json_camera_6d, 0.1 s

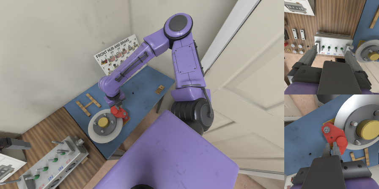R -145 74 589, -1 56 83, -80 49 -34, 11. L -485 230 346, 0 56 83, 70 -60 40, 94. Base. Head -46 56. Camera 660, 0 -56 -83
{"right": {"position": [-0.145, 0.074, 0.589], "rotation": [0.594, 0.668, -0.448, -0.805, 0.489, -0.337], "gripper": 0.011}, "left": {"position": [-0.485, 0.230, 0.346], "rotation": [-0.716, -0.580, 0.388, 0.698, -0.595, 0.398], "gripper": 0.094}, "base": [0.000, 0.000, 0.000], "head": [-0.800, 0.982]}

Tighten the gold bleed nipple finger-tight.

{"right": {"position": [-0.144, 0.074, 0.589], "rotation": [0.020, 0.830, -0.558, -1.000, 0.015, -0.014], "gripper": 0.007}, "left": {"position": [-0.485, 0.230, 0.346], "rotation": [-0.716, -0.580, 0.388, 0.698, -0.595, 0.398], "gripper": 0.094}, "base": [0.000, 0.000, 0.000], "head": [-0.798, 0.981]}
